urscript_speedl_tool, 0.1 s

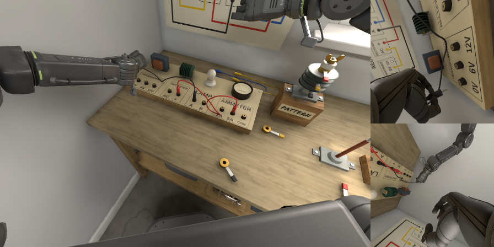R 156 158 461, -12 41 90, -99 0 -13, 14, tips 14 21 91, 14 58 91, 5 37 62, -8 34 56, -18 33 50. L -215 371 560, -61 49 63, -72 0 -70, 2, tips 15 -28 91, 15 -48 92, 5 -37 53, -8 -36 47, -18 -35 43. Base. Camera 482, 0 81 58, 100 0 0

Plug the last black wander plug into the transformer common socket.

speedl(in_tool([0.000, 0.000, 0.000, 0.00, 0.00, 0.00]), a=5) # right
rq_move(210) # right
set_thumb([0.000, 0.000, 0.000]) # right
set_index([0.000, 0.000, 0.000]) # right
set_middle([0.000, 0.000, 0.000]) # right
set_ring([0.000, 0.000, 0.000]) # right
set_little([0.000, 0.000, 0.000]) # right
speedl(in_tool([0.015, -0.004, 0.007, 0.00, 0.00, 0.00]), a=5) # left
rq_move(255) # left
set_thumb([0.000, 0.000, 0.000]) # left
set_index([0.000, 0.000, 0.000]) # left
set_middle([0.000, 0.000, 0.000]) # left
set_ring([0.000, 0.000, 0.000]) # left
set_little([0.000, 0.000, 0.000]) # left
set_base([0.000, 0.000, 0.00])
